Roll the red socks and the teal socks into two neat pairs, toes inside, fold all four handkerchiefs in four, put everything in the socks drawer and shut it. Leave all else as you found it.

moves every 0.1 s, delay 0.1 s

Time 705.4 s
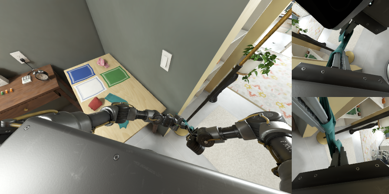C555 R592690305541568560557429541004e620596280 L577691314579561508456565437004e464623308 E515555

L514531475503503503500
L515528472501505503500
L515525469499507504500
R504501494 L516523467
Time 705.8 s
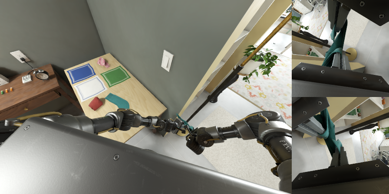C556 R593690305541568560557429541004e621596280 L580700314577561517458569441004e472626299 E515555

R504501498500500501500 L504501498500500501500 B500500500
L503500498
L507506493499503502500
hold
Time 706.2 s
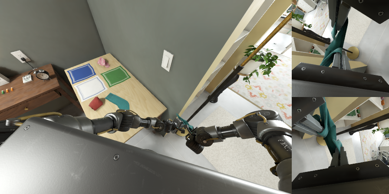C555 R592691306541568561558429540004e619596281 L578700317577560521461571442004e470627299 E515555

hold
hold
hold
hold
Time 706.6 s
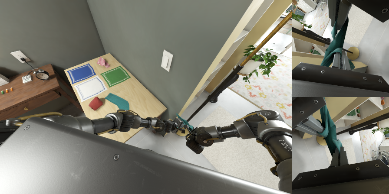C555 R593691306541568561558429540004e620596281 L579700316578560521461571442004e470627299 E515555

hold
hold
hold
hold
